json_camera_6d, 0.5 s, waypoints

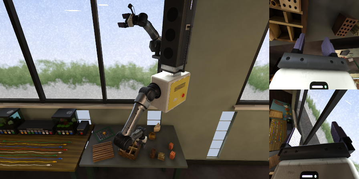R -101 -551 1063, -93 -15 35, 30 -86 41, 94. L 66 538 1289, 0 90 44, 94 15 -32, 53. Base. Camera 1189, 0 -90 -44
{"right": {"position": [-0.101, -0.551, 1.063], "rotation": [-0.238, -0.479, -0.845, 0.296, -0.864, 0.407], "gripper": 0.094}, "left": {"position": [0.066, 0.538, 1.289], "rotation": [0.352, -0.418, 0.838, 0.936, 0.154, -0.317], "gripper": 0.053}, "base": [0.000, 0.000, 0.000]}

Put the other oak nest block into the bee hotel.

{"right": {"position": [-0.101, -0.551, 1.063], "rotation": [-0.238, -0.479, -0.845, 0.296, -0.864, 0.407], "gripper": 0.094}, "left": {"position": [0.178, 0.576, 1.289], "rotation": [0.344, -0.419, 0.841, 0.939, 0.150, -0.309], "gripper": 0.053}, "base": [0.000, 0.000, 0.000]}
